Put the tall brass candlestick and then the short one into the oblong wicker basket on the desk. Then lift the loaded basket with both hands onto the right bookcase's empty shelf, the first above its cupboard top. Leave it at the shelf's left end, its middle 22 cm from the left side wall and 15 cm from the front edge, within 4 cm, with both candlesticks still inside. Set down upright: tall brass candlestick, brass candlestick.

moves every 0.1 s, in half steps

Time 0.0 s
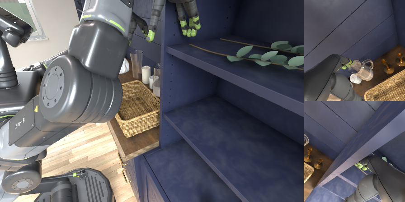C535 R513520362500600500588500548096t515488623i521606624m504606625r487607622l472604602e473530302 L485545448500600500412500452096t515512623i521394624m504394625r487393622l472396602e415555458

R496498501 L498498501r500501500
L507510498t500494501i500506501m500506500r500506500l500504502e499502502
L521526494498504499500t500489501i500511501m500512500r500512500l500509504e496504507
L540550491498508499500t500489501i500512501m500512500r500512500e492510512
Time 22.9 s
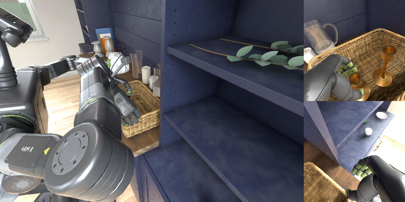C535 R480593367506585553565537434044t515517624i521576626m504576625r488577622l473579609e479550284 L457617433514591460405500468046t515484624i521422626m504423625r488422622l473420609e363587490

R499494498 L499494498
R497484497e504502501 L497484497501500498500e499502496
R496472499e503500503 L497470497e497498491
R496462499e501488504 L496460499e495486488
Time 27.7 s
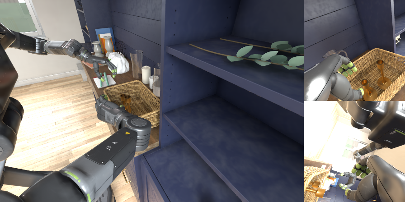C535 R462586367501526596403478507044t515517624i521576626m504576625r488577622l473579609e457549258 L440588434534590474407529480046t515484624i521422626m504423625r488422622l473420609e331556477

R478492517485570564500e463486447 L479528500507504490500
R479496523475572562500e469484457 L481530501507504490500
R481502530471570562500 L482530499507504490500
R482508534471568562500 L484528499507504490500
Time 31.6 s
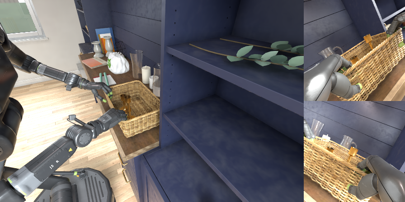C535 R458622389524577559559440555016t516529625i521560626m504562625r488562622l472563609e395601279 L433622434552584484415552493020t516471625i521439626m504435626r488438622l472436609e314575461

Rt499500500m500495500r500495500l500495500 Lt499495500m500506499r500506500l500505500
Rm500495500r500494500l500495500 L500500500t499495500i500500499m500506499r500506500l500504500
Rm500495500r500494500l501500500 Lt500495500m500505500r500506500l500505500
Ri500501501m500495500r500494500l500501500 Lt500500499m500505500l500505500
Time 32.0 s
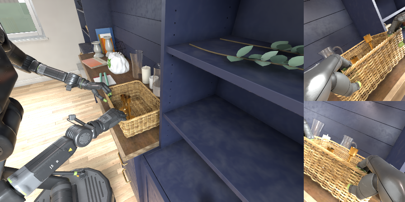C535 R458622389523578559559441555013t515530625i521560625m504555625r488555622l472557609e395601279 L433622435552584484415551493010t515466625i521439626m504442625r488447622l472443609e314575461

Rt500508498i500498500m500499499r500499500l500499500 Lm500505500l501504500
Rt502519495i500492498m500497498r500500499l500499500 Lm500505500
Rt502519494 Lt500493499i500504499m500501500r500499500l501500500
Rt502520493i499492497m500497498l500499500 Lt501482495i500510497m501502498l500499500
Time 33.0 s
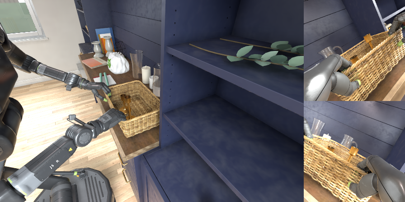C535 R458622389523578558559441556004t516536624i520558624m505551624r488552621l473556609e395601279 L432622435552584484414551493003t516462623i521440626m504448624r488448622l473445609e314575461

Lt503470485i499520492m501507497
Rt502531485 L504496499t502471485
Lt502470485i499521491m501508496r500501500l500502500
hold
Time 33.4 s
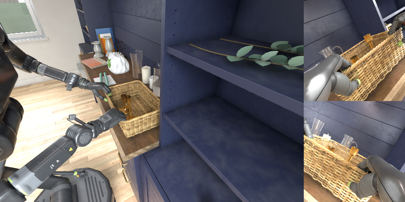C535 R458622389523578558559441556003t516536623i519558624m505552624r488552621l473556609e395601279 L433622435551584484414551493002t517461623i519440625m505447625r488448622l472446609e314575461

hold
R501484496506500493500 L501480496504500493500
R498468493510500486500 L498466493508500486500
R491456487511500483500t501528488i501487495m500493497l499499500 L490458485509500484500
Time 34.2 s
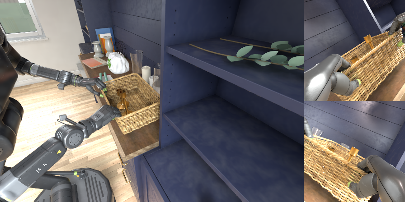C535 R455612384530572562553433552004t516535624i521558624m504551624r488552621l473555609e390599274 L429612430560579488420560497002t517461623i517441625m504448625r488449622l473447609e307576456

R499492496 Le497502497
hold
Lt499471486i502520492
hold
hold
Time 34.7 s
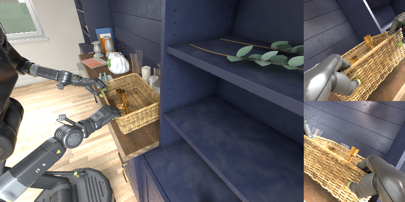C535 R455612384530572562553433552004t516535624i521558624m504551624r488552621l473555609e389599274 L429612430560579488420560497002t516461623i517441625m504448625r488449622l473447609e307576456

Le500498500
Rt500531485i499486495l499498500 Lt498471485i503521491e504492507
Le506488514
Le508486517
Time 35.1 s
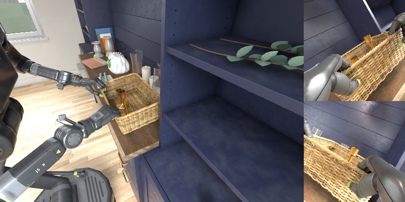C535 R455612384530572562553433552004t516535624i520557624m504551624r488552621l473555609e389599274 L429612430560579488420560497002t516461623i518441625m504448625r488449622l473447609e308574458

Le509484519
Le510482522
L501498498e512480522
Le514478523
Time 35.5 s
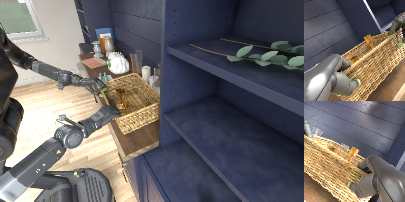C535 R455612384530572562553433553004t516535624i520557624m504551624r488552621l473554609e390599274 L429612430560579488420560497002t516461623i518441625m504448625r488449622l473447609e311570464

Lt497471485m500509495e516478524
L501496498501500498500e518478522
Rt499532485l499498500 Le520476523
Le522474523
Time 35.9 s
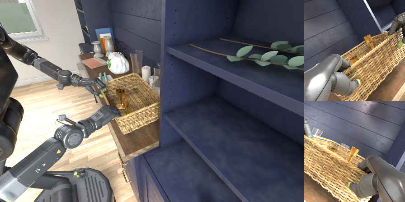C535 R455612384530572562553433553004t516535624i520557624m504551624r488552621l472554609e390599274 L429612430560579488420560496001t516461623i518441625m503448624r488449622l473447609e315565469

R501496498503502497500 Lt496471485m502508496e524474524
Le525474522
Le525474522
Le526476518
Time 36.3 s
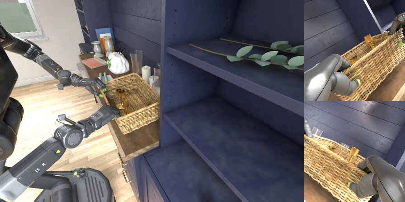C535 R455612384530573562553433553004t516535624i520557624m504551624r488552621l472554609e389599274 L429612430560579488420560496002t516461623i518441625m504447625r488449622l473447609e320559474

R499496496 L499496498e522476517
R488494486504502499500 L487494488500502500500e507480511
R473494473502502501500 L474494476499502502500e493490502
R456490458502504501500 L461492461499504502500t495471485m500509495e484494497
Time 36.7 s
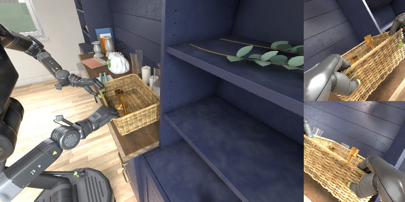C535 R452612382529573561554434553004t516535624i520557624m504551624r488552621l472554609e386598271 L427612428559580487419559496002t516461623i518441625m504447625r488449622l473447609e322555476

R447484447502508501500t498532485l500499500 L454486451499506502500e482492497
R444478435502508501500 L455480441499508502500e486494498
R447476424502508501500 L460476432499508502500e493502496
R457476414501508502500 L469474420499508504500e504518493
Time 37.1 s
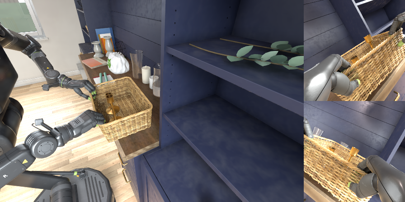C535 R440609369530575559558436551004t516535624i520557624m504551624r488552621l473554609e370589262 L417609416556581484418557499002t516461623i518441625m503448625r488449622l473447609e319555476

R473474409502508501500 L484474414499508504500e520534489
R495478405502506499500 L500478408t494472485e539556482
R514482404 L517482407e557574471
R534488408503500497500 L531488409e570584460
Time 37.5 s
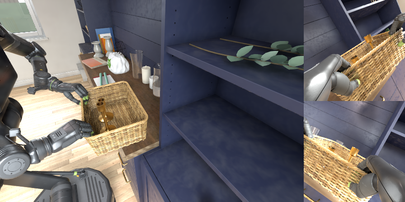C535 R437605350531576557561438550004t516535624i520557624m504551624r488552621l473554609e363572248 L416605398554582481416555501002t515461623i518441625m503447625r488449622l473447609e327565472

R549490412503498497500 L543492411501500498500e580590447
R558494417503498497500 L550494415501498498500e583586437
R563494421503498497500 L552494417501496498500e584576429
R566494424503496497500t497531485i501487495l499499499 L556494418501496498500e583566423
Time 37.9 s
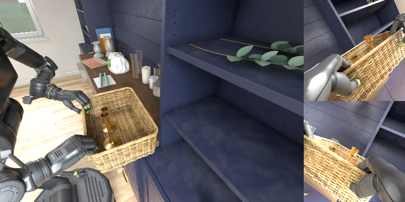C535 R447605332529576558560438551004t515535624i520557624m504551624r488552621l473554609e374558234 L425604379554582482416555499002t515461623i518441625m503447625r488449622l473447609e344583459

R568494426503496497500 L556494423501496498500e580554419
R570492427503496497500 L558492423t493472485e576546418
R569490429e531472486 L558490425501498496500e573536417
R568486426e507494498 L558488423501498496500e571526415
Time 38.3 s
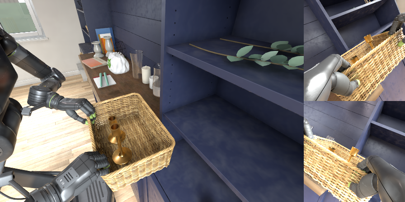C535 R459604318527576559558438553004t515535624i521557625m504551624r488552621l473553608e386547227 L436604364554582484416554497002t515461623i517441625m503448625r488449622l473447609e360593442

R560480426i500488495l498499500e486508504 L556482425e570516419
R544468423503502497500e462518510 L547468426501504498500e566506426
R523454421503506497500e434526520 L534456429501508498500e562498437
R493440431503514497500e400534535 L515440444501514498500
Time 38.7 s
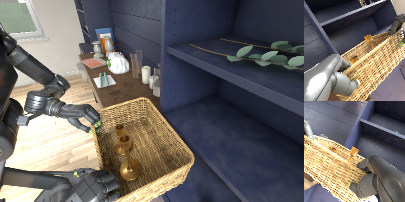C535 R470600301528576559558438552004t515535624i521558624m504551624r488552621l473553609e380548229 L447600348555582484416555497002t515461623i517441625m503448625r488449622l473447609e374595426

R468430445503520497500e376542553 L497430460501520498500
R450422458503522497500e367544569 L487422475501522498500
R445418469503524497500e377538578 L486420485501524498500e548470508
R455414476503526497500e398532578 L498416491501526498500e559454518
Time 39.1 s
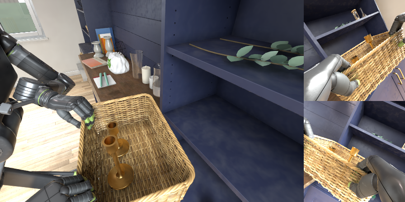C535 R461584289536576554565438543004t515535624i521558624m504551624r488552621l473553609e355553240 L446584339551582475417555510002t515461623i517441625m503448625r488449622l473447609e383591425

R473412479503526497500e426526566 L517412492501526498500e567444520
R503416482503522497500e469518533 L542416492501522498500e567442512
R534428485503518497500e513514498 L563428492501518496500e562444504
R564440490503512497500e554526474 L579442494501512496500e562430510
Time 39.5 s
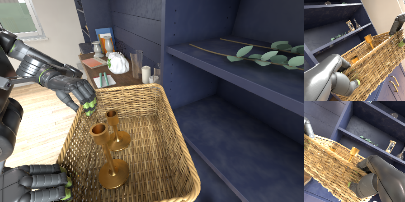C535 R461568285544576547572439533004t515535624i521558624m504551624r488552621l472553608e348554246 L453567337547582468420555523002t515461623i517441625m503448625r488449622l473447609e397579427

R581452495504506495500e585544467 L587456496e567408522
R594462501e609558472 L589466501e563394525
R599472504502498494500e621562478 L588476505499498496500e554396520
R602478509502494494500e624538476 L583484510499494496500e543410509
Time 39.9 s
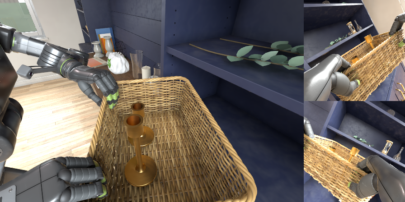C535 R479562284544576547572439532004t515535624i521558624m504551624r488552621l472553608e368562238 L472561335547582468420555524002t515461623i517441625m503448625r488449622l473447609e410559431

R600484513502490494500 L578490511499490496500e534424498
R600490515502488494500 L573496513501488498500e528432490
R601494518504488495500 L569500514501488496500e526438483
R600498521502488494500 L566504516501486496500e521454477
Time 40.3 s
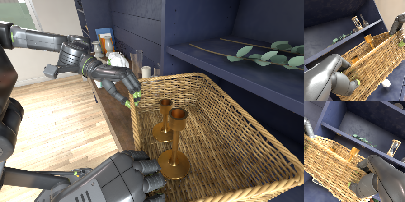C535 R499562286540576551569439538004t515535624i521558624m504551624r488552621l473553608e393561233 L488561337549582471418555517002t515461623i517441625m503448625r488449622l473447609e416544430

R599500523502486494500 L566506516501486496500e515480471
R599502525502486494500 L564508517499484496500e513496462
R598504527504486495500 L562510516499484496500
R596506528504486495500 L562512516501486496500
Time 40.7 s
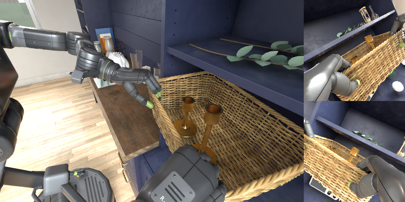C535 R520564291533576555565439545004t515535624i522558624m504551624r488552621l472553608e416557234 L503563341552582477417555507002t514461623i517441625m503448625r488449622l473447609e418541424

R592506527504486495500e604492537 L560512516501486496500
R582504526502488492500 L554512516501488496500
R576504527502490492500e584492546 L549512517501490496500
R570504525504492495500e578496552 L547510518501490496500
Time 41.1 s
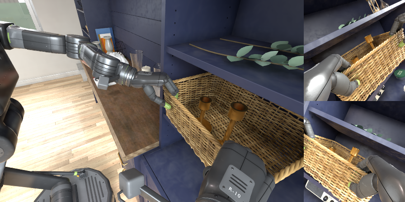C535 R538568297528576558560439551004t515535624i522558624m504551624r488552621l472553608e436554241 L516567344554582482416555499002t514461623i517441625m503448625r488449622l473447609e420542417

R566504524504494495500 L545512517501492496500
R558506523504496495500 L539514518501494496500
R548504522502496494500 L532512518501496496500
R534500518 L525508516
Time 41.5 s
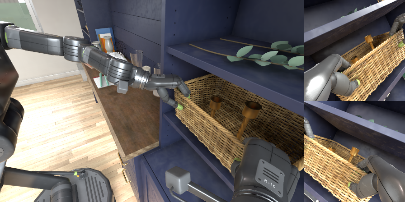C535 R549571301525576560558438554004t515535624i522558624m504551624r488552621l472553609e449555253 L525570347555582485417555495002t514461623i517441625m503448625r488449622l473447609e420543410

R521498514 L517504513
R510496507 L506500508
hold
hold
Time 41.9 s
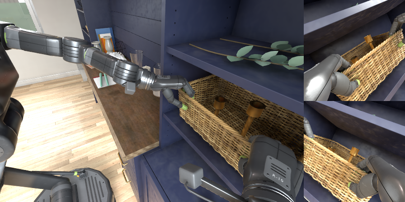C535 R554573303525576559557438555004t515535624i522558624m504551624r488552621l472553609e453556257 L529572349555582485417555495002t515461623i517441625m503448625r488449622l473447609e421543408

R496490501i499489496m501493496l499500500
hold
R496494501 L495498503502500499500
R496498501 L495502503
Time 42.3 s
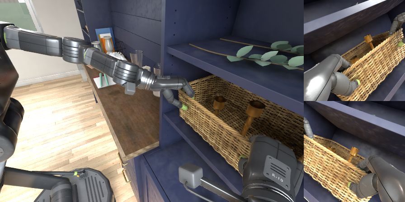C535 R554573304526576559557438555004t515535624i521558624m505551624r488552621l473554609e453556257 L529573349555582486417555494002t515461623i517441625m503448625r488449622l473447609e421543408

R496502501502500499500t496531485i499488496l500498500 L496504501501500498500t494471486m501508496
R496502499 L496504501
R496500501 L494504500500502500500
R496502501502502499500 L493504502e504494493
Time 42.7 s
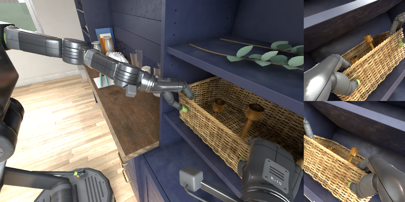C535 R554575303525577559557439555004t515535624i520558625m505551624r488552621l473553609e453556258 L529575349554583485416554494002t515461623i517440625m503447625r488449622l473447609e420544407

R496502501 L493502502
R496504501 L495504503501500498500
R496492501502500501500 L496494501
R498492501502500501500
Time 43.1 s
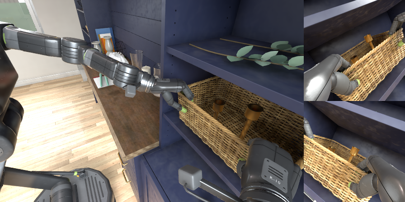C535 R553575303524578558558440556004t515535624i520558625m505551624r488552621l473553609e453556258 L529575349554583485416554493002t515461623i517440625m503447625r488449622l473447609e421543407

Rt497531485m500492495l498500500
L495494503
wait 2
R496494501500500500500
hold
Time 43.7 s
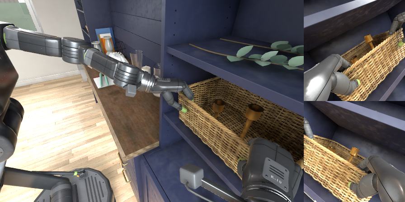C535 R554575303523578558558441556004t515535624i520558625m505551624r488552621l472554609e453555257 L529575349554583484416554493002t515461623i517440625m503447625r488449622l473447609e421543407

hold
hold
R496496501t498519492i500493497m500495497l500499500 L496496501501500498500t496482492i502514495m501505497
Rt499503499i500499500m500499500l500499500 Lt499497499i501502500m500501500
Rt500499500i500501500m500501500r500501500l500501500 Lt500501500i500499500m500499500r500499500l500499500
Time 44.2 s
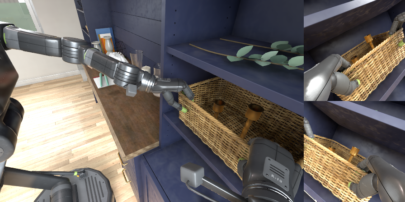C535 R554575303523579557558442557005t515535624i520558625m505552624r488552621l473554609e453555257 L529575349554583484416553493002t515461623i518440625m503447625r488449622l473447609e421543407

Rt500499500i500501500m500502500r500502500l499502500 L496498501502502499500t499501500i499499500m500498500r500498500l500498500
Rt500499500i500502500m500502500r500503500l500502500 L496498501t499502500i499499500m500498500r500497500l500497500
Rt499499500i500502500m500503500r500503500l499504500 Lt499502500i500498500m500497500r500497500l500497500
Rt499494500i500508500m500511500r500511500l499510500 Lt499508500i501493500m500490500r500490500l500492500
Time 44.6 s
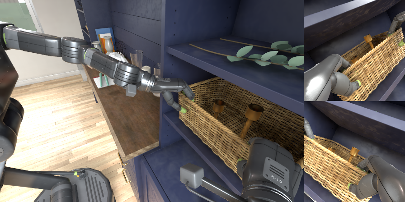C535 R554575303524578558558441556010t515532624i520561625m505554624r488554621l473556609e453555258 L529575349554583485416554494008t515464624i517437626m503444625r488446622l473445609e421543407

Rt499487500i500515500m500516501r500516500l500515500 Lt499515500i501486499m501488499r500484500l499487500
Rt500484500i500519500m499520501r500520500l500520500 Lt500518500i503482499m501484500r500481500l499481501
Rt501489500i500511500 Li503488499m501486500r500488500l500483500
Ri501503500m499508500r500509500l500509500 Li503497500r500491500l501488500
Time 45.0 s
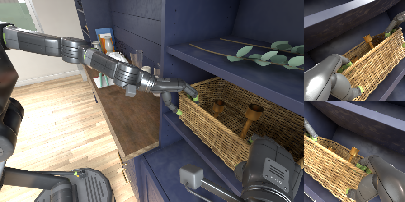C535 R554575303524578558558441556044t515518624i520579625m504574625r488574621l472576609e453555258 L529575349554583485416554494042t515481624i520420625m504427625r488427622l472426610e421543407

Li501503500
Ri500498500
hold
hold
R498496501503500497500
